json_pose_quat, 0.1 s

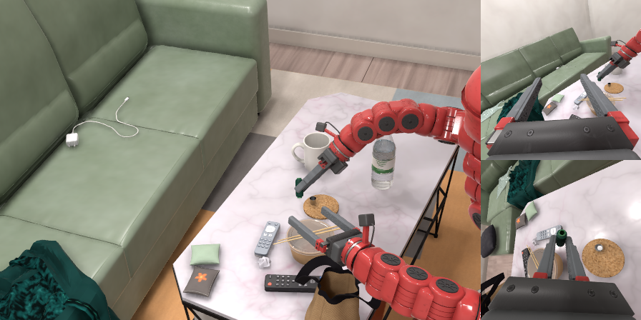R 588 -135 561, 60 40 -69, -13 -80 -58, 19. L 469 158 754, 83 -55 -7, -55 -80 -24, 80. Camera 116 1226 1835, 33 -70 -63, -92 -38 -7
{"right": {"position": [0.588, -0.135, 0.561], "rotation": [0.272, -0.907, 0.157, -0.281], "gripper": 0.019}, "left": {"position": [0.469, 0.158, 0.754], "rotation": [0.117, 0.669, -0.296, 0.672], "gripper": 0.080}}

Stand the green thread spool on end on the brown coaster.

{"right": {"position": [0.547, -0.169, 0.546], "rotation": [0.149, -0.914, 0.045, -0.375], "gripper": 0.016}, "left": {"rotation": [0.116, 0.670, -0.295, 0.671]}}
